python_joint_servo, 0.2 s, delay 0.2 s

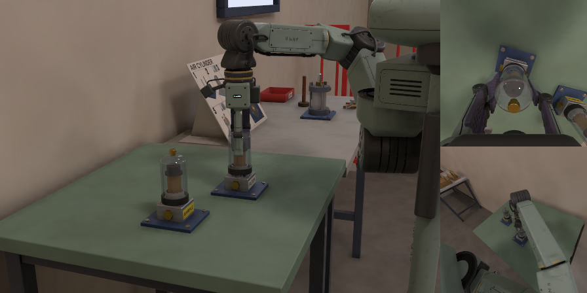R joints 62 113 -64 126 -56 96 40, 550 57 112, -1 0 -100, -51 86 0, 51. Torso joints 579. Base. Camera -111 980 434, 59 -76 -28, -79 -61 -2
arm.servo_j([1.074, 1.972, -1.119, 2.193, -0.977, 1.671, 0.703])
arm.gripper.move(0.051)
torso.move(0.579)
base.move(0.000, 0.000, 0.000)

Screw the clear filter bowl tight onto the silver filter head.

arm.servo_j([1.075, 1.983, -1.127, 2.194, -0.978, 1.660, 1.675])
arm.gripper.move(0.043)
